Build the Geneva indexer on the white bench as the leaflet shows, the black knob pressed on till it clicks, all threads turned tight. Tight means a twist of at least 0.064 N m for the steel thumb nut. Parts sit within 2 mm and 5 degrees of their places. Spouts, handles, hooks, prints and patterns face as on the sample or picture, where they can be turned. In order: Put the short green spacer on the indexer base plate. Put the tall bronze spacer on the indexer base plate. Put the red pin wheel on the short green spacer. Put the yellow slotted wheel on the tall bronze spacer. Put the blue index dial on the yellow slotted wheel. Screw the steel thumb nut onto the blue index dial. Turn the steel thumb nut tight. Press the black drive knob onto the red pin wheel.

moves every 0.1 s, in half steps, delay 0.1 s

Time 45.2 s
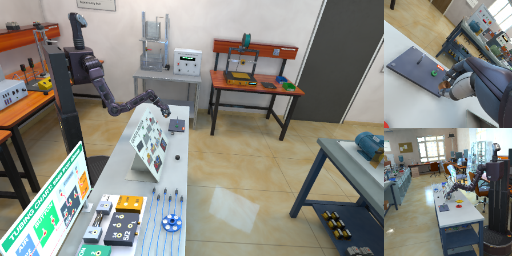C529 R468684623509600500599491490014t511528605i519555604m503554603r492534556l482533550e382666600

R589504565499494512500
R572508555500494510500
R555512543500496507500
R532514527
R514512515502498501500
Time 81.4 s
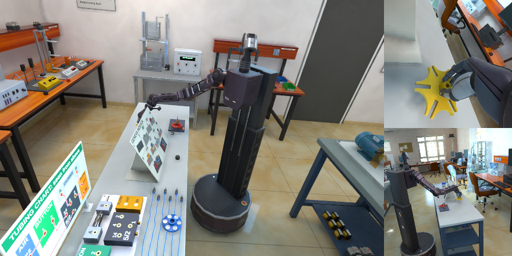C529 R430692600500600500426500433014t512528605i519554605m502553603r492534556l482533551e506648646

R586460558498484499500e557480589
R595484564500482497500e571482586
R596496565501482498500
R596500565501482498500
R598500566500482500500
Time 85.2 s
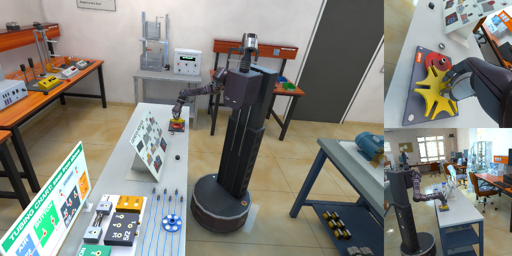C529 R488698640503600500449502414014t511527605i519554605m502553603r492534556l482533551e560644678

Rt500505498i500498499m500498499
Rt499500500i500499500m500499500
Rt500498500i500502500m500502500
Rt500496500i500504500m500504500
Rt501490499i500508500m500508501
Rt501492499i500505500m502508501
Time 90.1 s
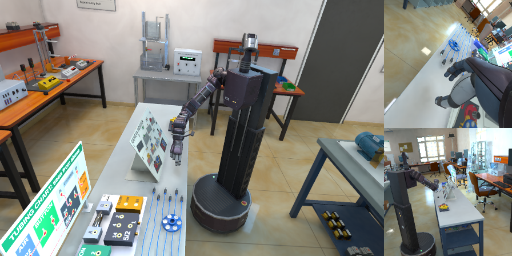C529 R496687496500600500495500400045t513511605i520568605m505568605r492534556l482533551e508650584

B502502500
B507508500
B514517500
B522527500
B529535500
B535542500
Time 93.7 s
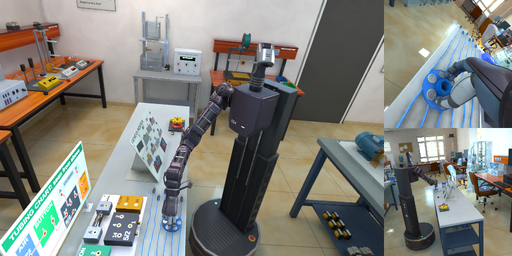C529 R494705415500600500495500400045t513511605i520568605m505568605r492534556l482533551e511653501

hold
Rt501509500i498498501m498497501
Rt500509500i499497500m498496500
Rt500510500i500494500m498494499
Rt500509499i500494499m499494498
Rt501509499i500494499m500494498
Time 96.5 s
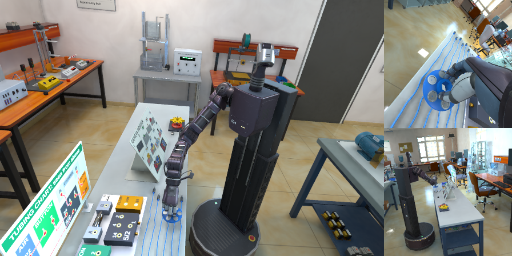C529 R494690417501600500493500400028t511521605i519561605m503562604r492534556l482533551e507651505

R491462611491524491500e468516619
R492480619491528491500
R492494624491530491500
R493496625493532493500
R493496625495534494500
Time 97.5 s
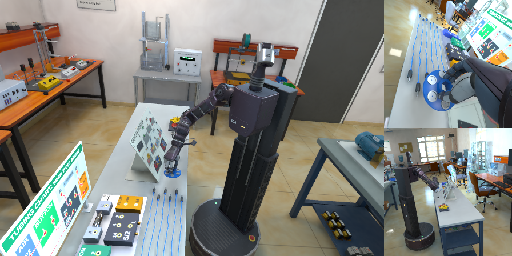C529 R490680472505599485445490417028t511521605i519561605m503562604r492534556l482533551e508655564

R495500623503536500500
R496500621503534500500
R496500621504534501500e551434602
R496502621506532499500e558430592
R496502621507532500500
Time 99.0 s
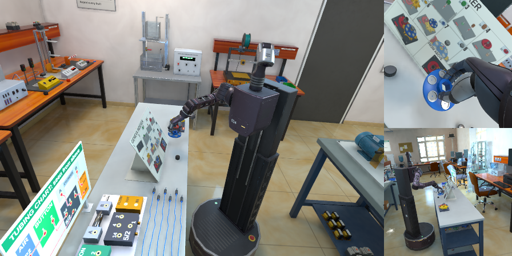C529 R487680563499600494403498475028t511521605i519561605m503562604r492534556l482533551e567630607

R497502620505518496500e541534473
R500502619505518496500e528538471
R500502619504516498500e513542470
R500502619504516498500e499546473
R500502619504516498500e483548476
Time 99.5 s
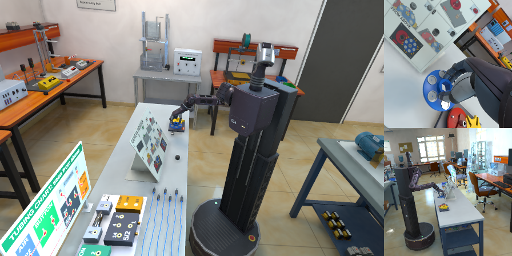C529 R487681594501600497401501490028t511521605i519561605m503562604r492534556l482533551e576637601

R501502618504514498500e473532486
R501502618504514498500e471506504
R500502615504514498500
R499504609503512500500
R500508590503510500500
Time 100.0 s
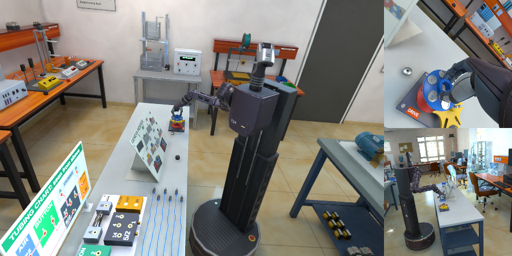C529 R488682623503600498400503502028t511521605i519561605m503562604r492534556l482533551e571643599

R499512568503508500500
R500512539
R497508518503502500500
R499504504
hold
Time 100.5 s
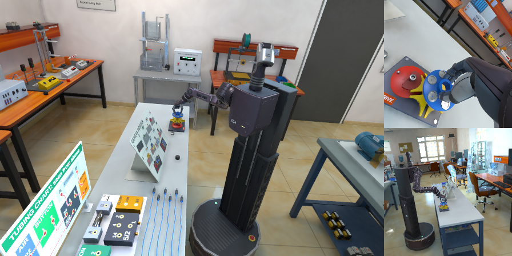C529 R488685639503600499400503508028t511521605i519561605m503562604r492534556l482533551e565640602

hold
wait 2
R498498496
R497498493
hold
R499498494
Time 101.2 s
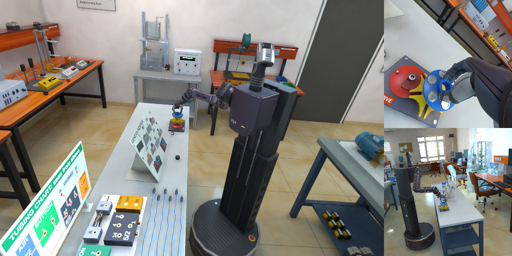C529 R488685639503600499400503508028t511521605i519561605m503562604r492534556l482533551e565640602

hold
R500498497
hold
R501500498
R501504498498498499500
R503510500
R501512498
R501516498
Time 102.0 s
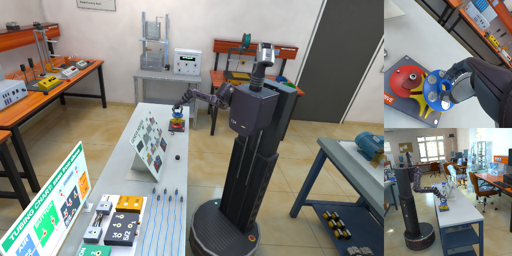C529 R488686639503600498400503507028t511521605i519561605m503562604r492534556l482533551e564640602

R500518497
R500522497
R500528497
R500530497
R500524497
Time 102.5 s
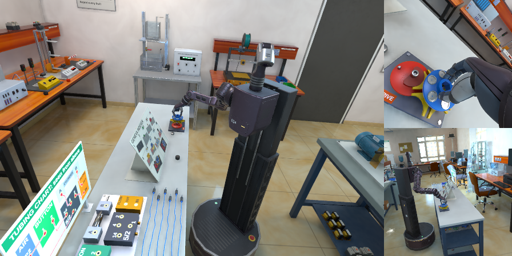C529 R488692639503600498400504507028t511521605i519561605m503562604r492534556l482533551e563643601

R500516497
hold
hold
hold
Rt500507499i500497500m500497499
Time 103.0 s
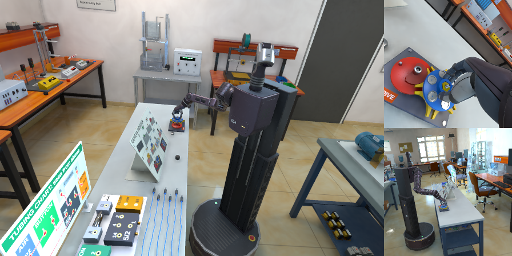C529 R488696639503600498400503507028t511521605i519561605m503562604r492534556l482533551e562644600

Rt500501500i500499500m500499500
Rt500498500i500502500m500502500
Rt500496500i500504500m500504500
Rt501487499i500510500m500510500
Rt501489499i500508500m501508501
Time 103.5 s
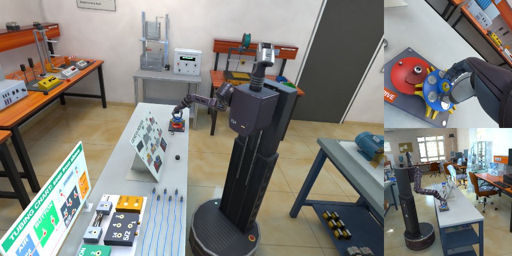C529 R488696639503600498400504507032t510519606i520563605m503564604r492534556l482533551e562644600

Rt502494499i500502500m502502501
Rt501500499m502497500
R500492497m501497500
R500480497
R499468487
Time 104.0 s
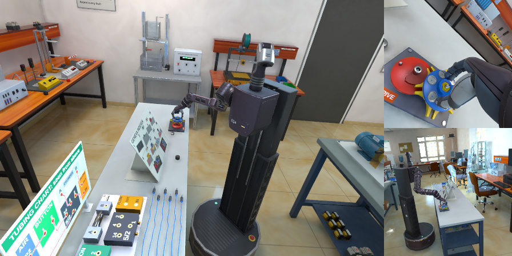C529 R488695639503600498400504507046t512510604i520568605m505569605r492534556l482533551e562644600

R498458472500498500500
R496460446502496501500
R496472419502492501500
R493486398500490503500
R493496391500490503500
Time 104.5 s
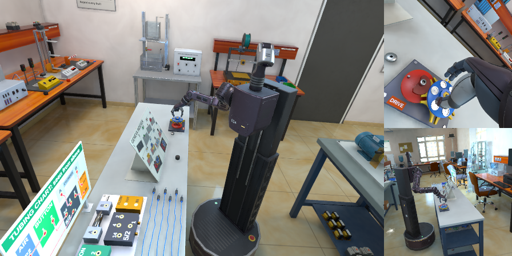C529 R488687630503600499400503504045t512510604i520568605m505568605r492534556l482533551e568643600

R492506392500492503500
R493520395500492503500
R493534412500492503500
R494546435499494502500
R497548462499496502500
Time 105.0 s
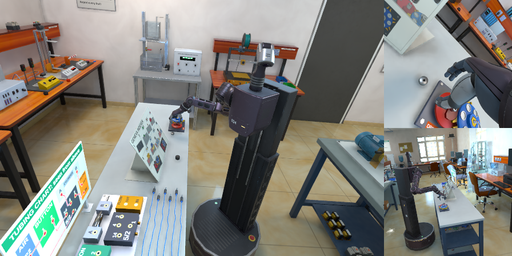C529 R486690605501600501400501497045t512510604i520568605m505568605r492534556l482533551e573650593

R500538483
R500524493
R500510497
hold
hold
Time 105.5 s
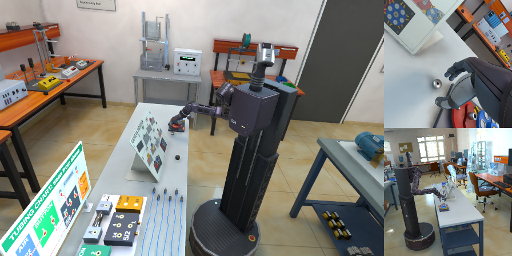C529 R485698600500600500400500495045t512510604i520568605m505568605r492534556l482533551e573654589

hold
hold
hold
R500500500
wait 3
R493506493t500505500i500495500m500495500
R489516488
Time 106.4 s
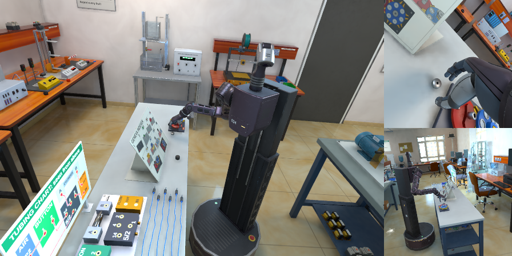C529 R485698601500600500400500495045t512510604i520568605m505568605r492534556l482533551e573653589

R486528485t500501500i500499500m501500500
R486536485t501506500i500497500m500498500r500500499l500500499
R490534490t501500500i501500500m500500501
R496526495t501507499i500496499m500496499r500500499
R501514498t500499500i500500501m500499500
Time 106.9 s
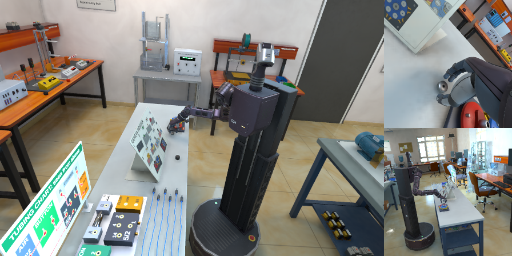C529 R482705598500600500400500495035t513516604i520563605m505564605r492534555l482533550e570656587

Ri500501500
Rr500500501
R500500497
hold
hold
Rt500505500i498496500m498495500
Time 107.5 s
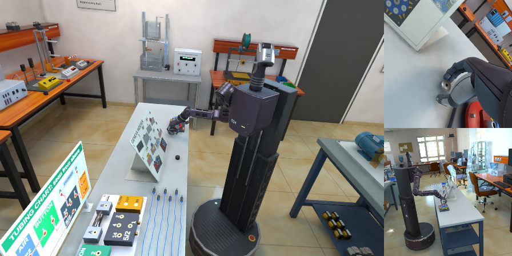C529 R483707598500600500400500495035t513516604i520564605m505563605r492534556l482533550e570657586

Rt500508501i499496501m497496501
Rt500511500i499493499m498492497
Rt501512499i500492498m500492497
Rt502513498i500492498m501492497
Rt502514497i500493499m501493498
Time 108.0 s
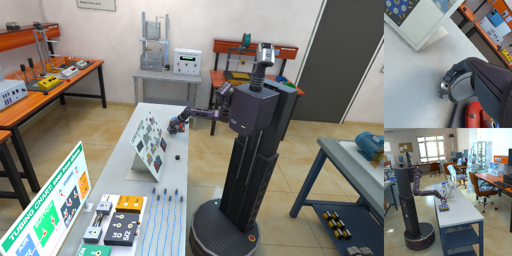C529 R483707598500600500400500495019t513525605i519557604m503555604r492534556l482533550e570657586

Rt501517496m500492497
Rt499517495
Rt498517495i499493498
Rt497517495
hold
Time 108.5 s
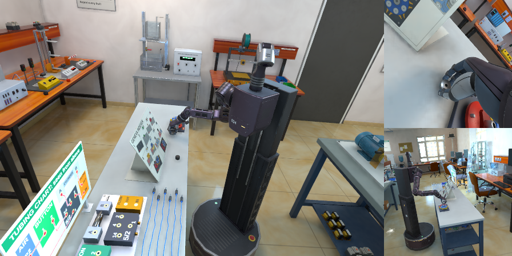C529 R483707598500600500400500495017t513526605i519557605m502555604r492534556l482533550e570657586

hold
R500486497
R500468497e499496504
R500442503
R502424511500498500500
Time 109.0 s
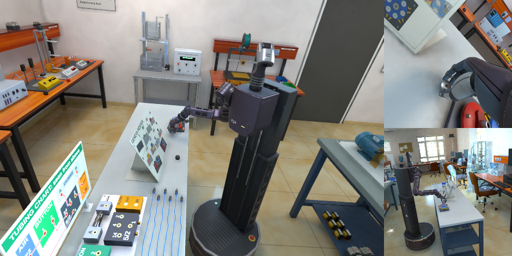C529 R483703598500600500400500495017t512526605i519556605m502555604r492534556l482533550e570656587

R505412535500496497500
R508418559498492496500
R511442586498490496500
R512468601498486496500
R515486611499486494500
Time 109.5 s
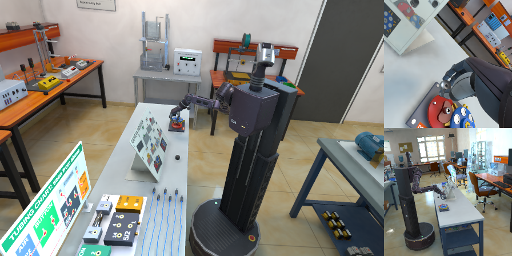C529 R485686612502600499401502490017t511526605i519556605m502555604r492534556l482533550e570646597

R514496610499486494500
R513504600499488494500
R510508583500490497500
R507512556501494498500
R504514532501496498500
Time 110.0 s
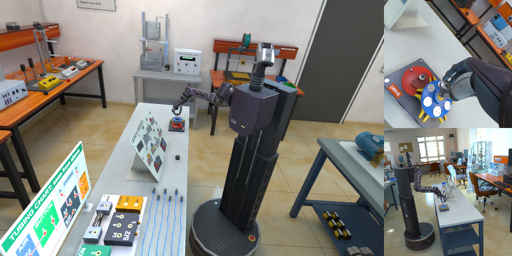C529 R488686637506600497402505479017t511526605i519556605m502555604r492534556l482533550e561637604

R504508512
hold
hold
hold
R500504497501500496500
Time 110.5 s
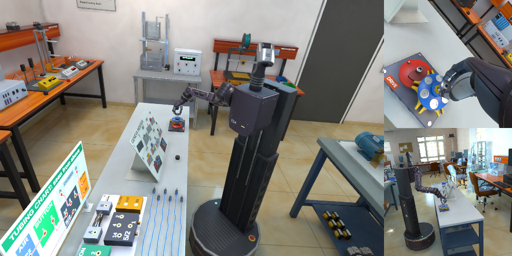C529 R489688640506600498403506478017t511526605i519556605m502555604r492534556l482533550e557636605

R500508497500500493500
R498512496
R498514496
R500516497
R501514498
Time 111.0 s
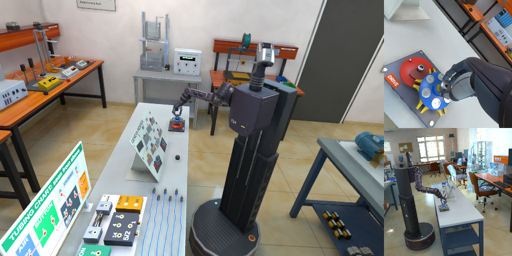C529 R488691640510600497403509478017t511526605i519556605m502555604r492534556l482533550e556636605

hold
hold
hold
R500500497504530498500
R500500497507558497500
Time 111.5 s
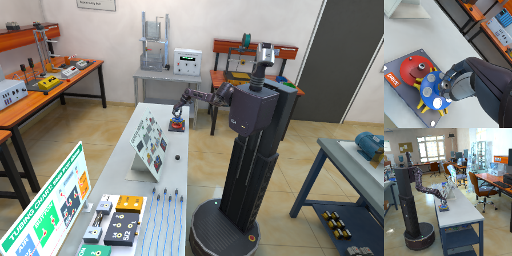C529 R488692640510600497403509479017t512527605i519556605m502555604r492534556l482533550e555637605

R500500497508574499500e545520485
R501500498508576499500
R501500498508576499500
R501500498507572500500
R500498500504548501500
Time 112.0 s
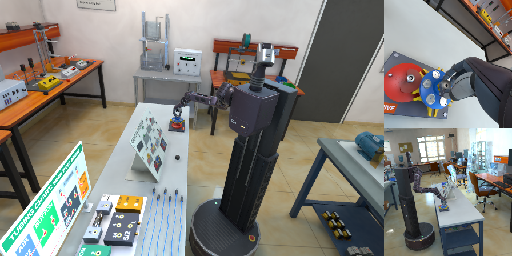C529 R488692640510599498409510540017t512527605i520557605m502555604r492534556l482533550e564641601

hold
R502500501501504498500
hold
hold
R502500501500500500500t500509498i499496499m500496499
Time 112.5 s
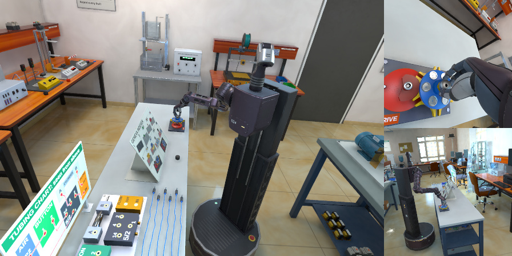C529 R488692640510600498416509553017t512527606i520557605m502555604r492534556l482533550e565644600

R498500499t499500500i500500501m500499500
R484500499502496511500t500498500i500502500m500502500
R466498496505492518500t500496500i500504500m500504500
R460498499503490517500t500489499i500510500m500510501
R461500500501490508500t501494498i500506500m502507501
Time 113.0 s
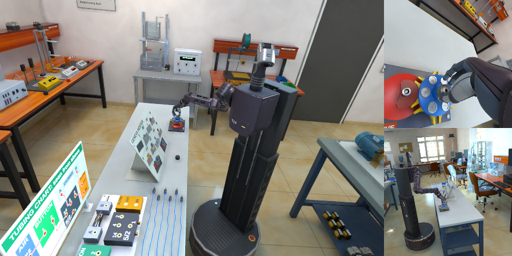C529 R485692640502600500414502551031t512515606i520560605m502558604r492534556l482533550e564645599

R468502507500488503500t500499497i500501500m502503501
R477500516500488500500t500505497m502500500
R490498522500488500500t498507498i500499500
R500498524502490501500t495508499m501500500
R513498524502490501500t492505499
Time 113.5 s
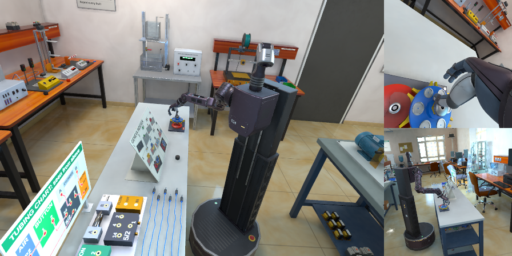C529 R479692642500600499410501544036t519515603i520563605m505563605r492534556l482533550e558643601

R522498518500488500500t491501500
R527500507500488500500t493496501
R526498494500488500500t496495502
R523498482500490500500t499494502
R517498475501490498500
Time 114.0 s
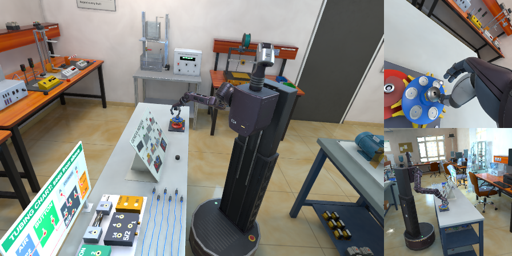C529 R484692645500600500406500535033t509518603i520563605m505563605r492534556l482533550e561642602

R508500471500490500500t502496501
R497500469500490500500t503497501
R486500471500490500500t504499501
R478500475500490500500t505501501
R473500486500490500500t505503500
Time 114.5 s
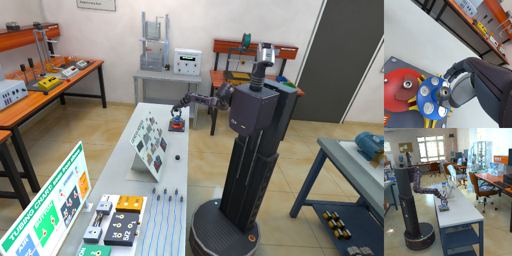C529 R484692639501600500404500527040t510510605i520563605m505563605r492534556l482533550e564642601

R472500498500490500500t504505500
R475500507500490500500t501506499
R481498516500490500500t499506499
R492498521500490500500t496505499
R500498524502490501500t494503500
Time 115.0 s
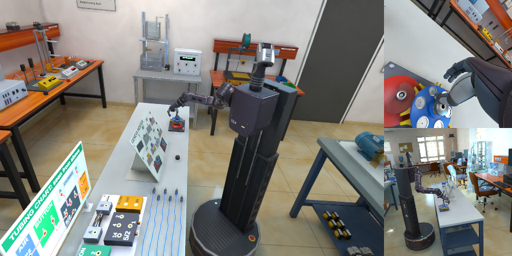C529 R478692640501600500402501519034t518517604i520563605m505563605r492534556l482533550e558641602

R512498521502490501500t494500500
R521500515500488500500t495497500
R527500504500490500500t496495500
R529500493500490500500t498493501
R524500483500490500500t500493501
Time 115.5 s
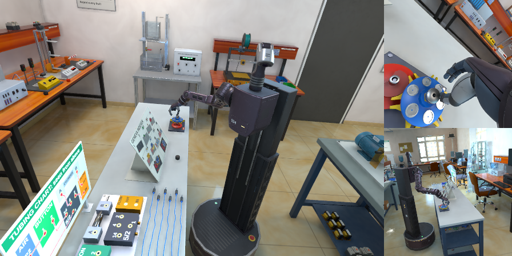C529 R482693644500600500401500510031t510520603i520563605m505563605r492534556l482533550e557640603

R520500475500490500500t502494501
R509498470501490498500t504496501
R498498467501490498500
R488500472500490500500t504500500
R480500476500490500500t504502500
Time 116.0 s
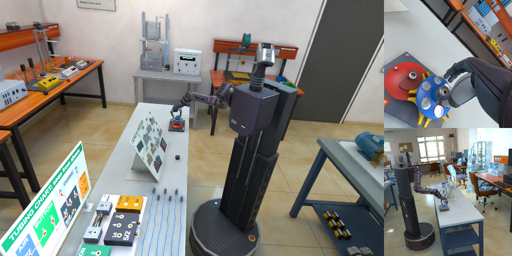C529 R485693638501600501400501502040t511511605i520563605m505563605r492534556l482533550e562641602

R473498486500490500500t503504500
R472498495500490500500t502505500
R475500507500490500500t500506499
R481500516500490500500t497506499
R492500521500490500500
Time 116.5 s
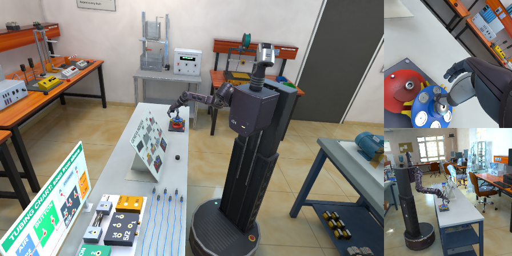C529 R479693637501600500400501493036t519515604i520563605m505563605r492534556l482533550e556640603

R503500524500490500500t493501500
R513500519502490501500t494498500
R521500515502490501500t495495501
R528500505500490500500t497493501
R532500496500490500500t499492501
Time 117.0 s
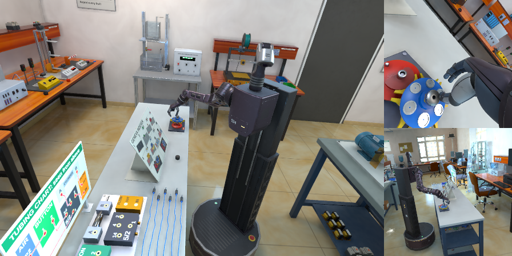C529 R480693642500600500401500485030t510521604i520563605m505563605r492534556l482533550e552639604

R536500486500490500500t501493501
R540498481501490498500t503494501
R528498485t504498500
R510498492500498500500t503501500
Rt502502500
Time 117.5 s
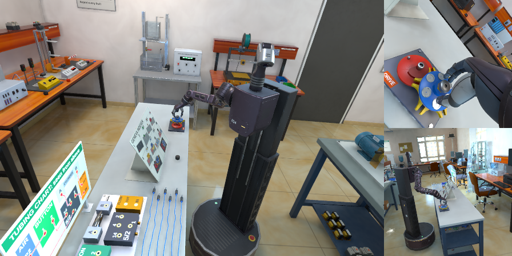C529 R488693640501600501403501477038t512513605i520563605m505563605r492534556l482533550e559639603

Rt501502500
hold
Rt500501500
hold
R501500496
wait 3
Rt501514500i499495501m498494501
Rt501518499i499490499m498490498
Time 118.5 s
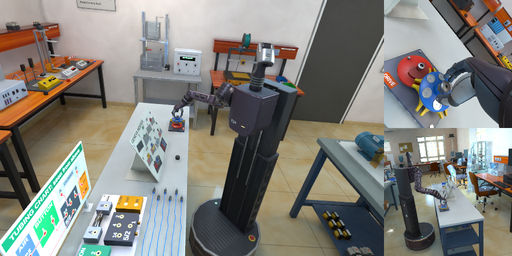C529 R488693640500600500403500478035t513516605i520563605m505563605r492534556l482533550e559639603

Rt502518498i499489498m499489497
Rt502521495i499489497m500489496
Rt502524493i499488497m500489496
Rt501524493i499488496m500489495
Rt500524492m501489495
Rt499525492i499489496
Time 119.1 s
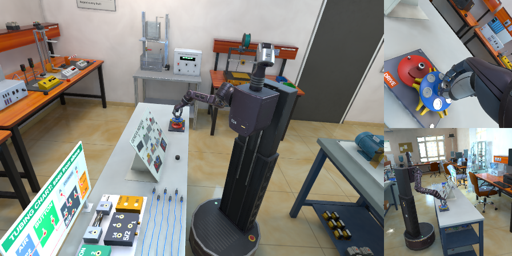C529 R488693640500600500403500478016t514526606i519555605m502554604r492534556l482533550e559639603

hold
hold
R500498497500534500500
R500498497500568500500
R500498497502588501500
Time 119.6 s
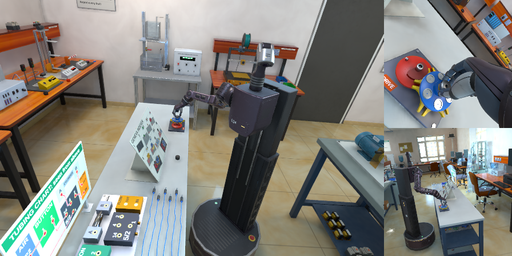C529 R488693640501600500400501491016t512526606i519555605m503554604r492534556l482533550e560640603

R498498499502588501500e533526477
R498498499500590503500
R500498500500586503500
R500498500502558501500
R502498501502526501500
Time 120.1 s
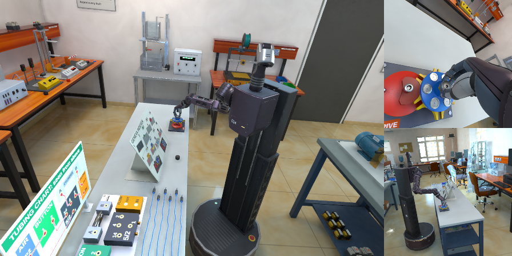C529 R488693639500600500419500559016t507526606i520553604m503556604r492534556l482533550e568647597

hold
R503498502500502500500
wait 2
Rt504513498i499496499m500494498
Rt501500500i500500501m500499500
Rt500498500i500502500m500502500
Rt500496500i500504500m500504500
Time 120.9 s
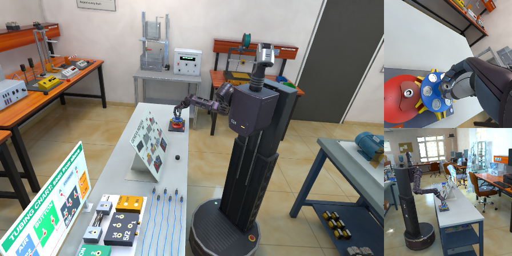C529 R488693639500600500423500564018t506524606i520554605m504557605r492534556l482533550e567649595

Rt502487498i500511500m500511500
Rt505487498i500515500m501510500
Rt505493498i500511500m501504500
Rt504500499i500501500m501497500
Rt502502500i500495500
